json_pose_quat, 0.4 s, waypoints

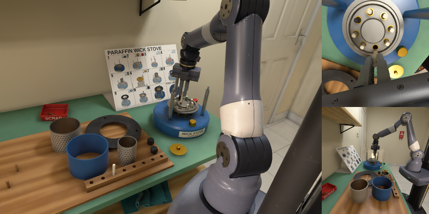R 432 -273 181, 0 0 -100, -91 -41 0, 9. Base. Camera -44 524 650, 51 -69 -51, -77 -64 10
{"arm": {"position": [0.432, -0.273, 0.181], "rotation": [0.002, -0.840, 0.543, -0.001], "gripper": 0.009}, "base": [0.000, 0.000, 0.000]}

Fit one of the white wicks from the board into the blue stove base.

{"arm": {"position": [0.432, -0.273, 0.176], "rotation": [0.002, -0.840, 0.542, -0.002], "gripper": 0.006}}
